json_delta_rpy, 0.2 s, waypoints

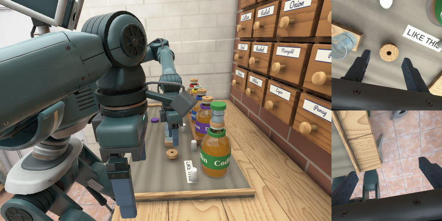R 310 -318 234, 0 0 -100, 0 -100 0, 110. L 382 21 98, 1 0 -100, 18 -98 0, 58. Base. Camera 371 -546 443, -2 93 -38, 100 0 -5

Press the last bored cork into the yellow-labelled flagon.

{"right": {"position": {"x": -0.2, "y": 0.1, "z": -0.4}}, "left": {"position": {"x": -5.3, "y": -8.2, "z": -16.0}, "rotation": {"roll": -0.3, "pitch": -0.1, "yaw": -0.1}}, "base": {"forward": -0.1, "left": 0.0, "turn_left": 0.0}}
